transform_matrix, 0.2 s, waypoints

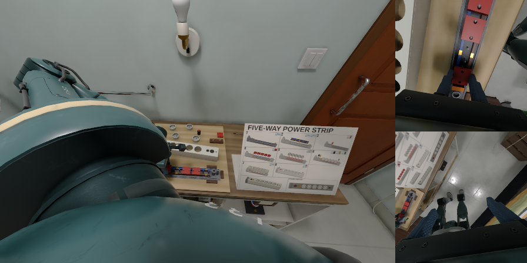R 367 -196 437, 0 0 -100, 0 -100 0, 110. L 196 392 51, 0 0 -100, -72 -69 0, 35. Base. Head 47 45. Camera 85 60 603, 48 52 -70, 73 -68 0
right matrix: 1.000 0.000 0.000 0.367 0.000 -1.000 0.000 -0.196 0.000 0.000 -1.000 0.437; gripper: 0.110
left matrix: 0.690 -0.724 -0.001 0.196 -0.724 -0.690 0.000 0.392 -0.001 0.001 -1.000 0.051; gripper: 0.035
base: 0.000 0.000 0.000
head: 0.824 0.778

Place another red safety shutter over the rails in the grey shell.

right matrix: 1.000 0.000 0.000 0.368 0.000 -1.000 0.000 -0.196 0.000 0.000 -1.000 0.437
left matrix: 0.690 -0.724 -0.001 0.196 -0.724 -0.690 0.001 0.392 -0.002 0.000 -1.000 0.045; gripper: 0.000
